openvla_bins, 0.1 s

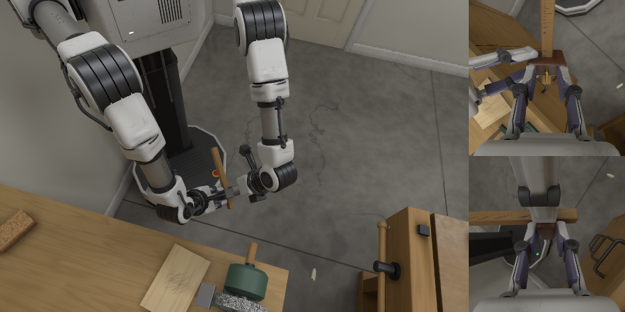R -44 122 844, 42 1 91, 29 94 -15, 24. L 1 105 827, -45 29 84, 85 -14 51, 30. Camera 866, 4 -50 -86

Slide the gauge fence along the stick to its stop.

127 129 127 128 129 130 0 139 120 121 128 128 128 80
